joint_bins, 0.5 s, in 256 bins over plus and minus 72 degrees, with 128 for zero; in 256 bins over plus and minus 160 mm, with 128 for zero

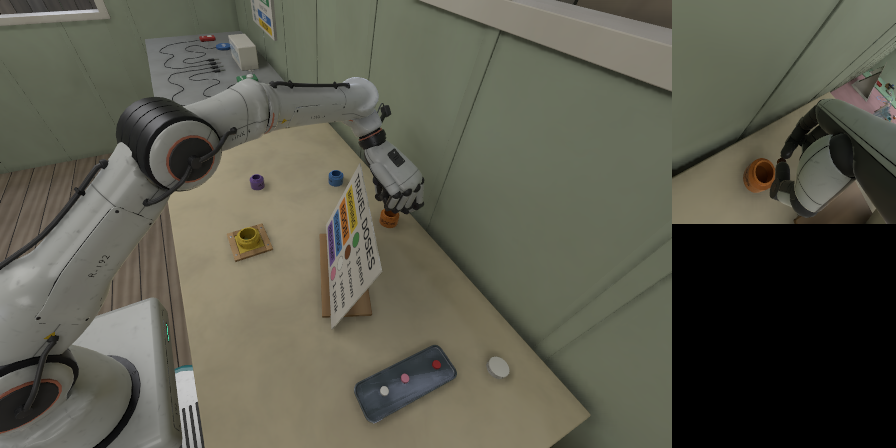R joints -23 50 56 -66 91 72, 785 163 67, 1 -1 -100, 42 -91 1, 0, tips 25 51 154, 26 81 157, 9 64 89, -14 61 80, -31 59 72. Torso joints 473. Base. Camera 368 -295 625, 32 61 -72, 90 -44 4

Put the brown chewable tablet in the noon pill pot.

126 130 126 127 130 129 0 128 126 130 128 130 129 128 128 128 128 128 128 128 128 128 128 128 128 128
